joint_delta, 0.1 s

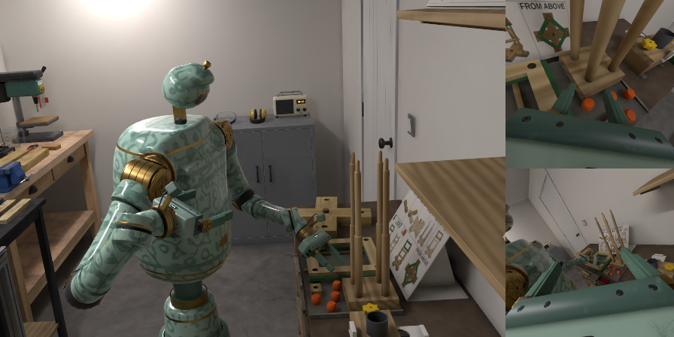R joints -13 48 58 119 -71 103 -63, 285 -362 488, 36 93 -7, 90 -37 -23, 110. L joints 5 28 -33 111 16 -50 -142, 472 141 97, 77 -30 -56, -36 -93 0, 52. Torso joints 413. Base. Camera 777 -1365 911, -34 89 -30, 94 33 -7

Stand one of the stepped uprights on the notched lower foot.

R500501499499500500499500 L541478484441500519491500 B500500500
